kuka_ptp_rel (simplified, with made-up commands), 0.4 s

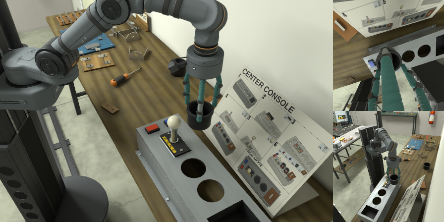R joints 20 -10 42 60 -28 94 -93, 655 -131 235, 0 1 -100, 82 -58 -1, 84. Torso joints 838. Base. Camera 591 -846 831, -4 76 -65, 100 5 -1

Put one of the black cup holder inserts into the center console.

PTP_REL {A1 4.70, A2 4.85, A3 4.99, A4 -12.60, A5 -4.69, A6 10.50, A7 -16.70}
GRIP(80.5)
